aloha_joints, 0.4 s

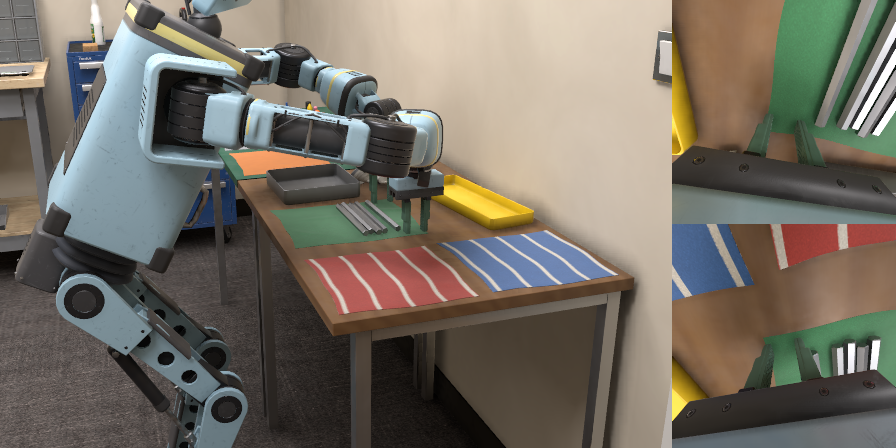R joints 108 26 -92 87 -100 82 -28, 543 -118 793, 0 0 -100, -100 0 0, 30. L joints 118 22 -107 85 -90 73 -28, 548 106 793, 0 0 -100, -100 0 0, 31. Torso joints 377. Base. Camera -102 -1614 1381, 28 90 -34, 95 -30 -1
[2.056, 0.392, -1.861, 1.481, -1.562, 1.269, -0.482, 0.28, 1.886, 0.458, -1.611, 1.525, -1.739, 1.440, -0.494, 0.27, 0.377, 0.000, 0.000, 0.000]

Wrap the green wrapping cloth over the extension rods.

[2.054, 0.400, -1.866, 1.504, -1.574, 1.262, -0.464, 0.16, 1.881, 0.465, -1.614, 1.543, -1.743, 1.435, -0.481, 0.16, 0.377, 0.000, 0.000, 0.000]
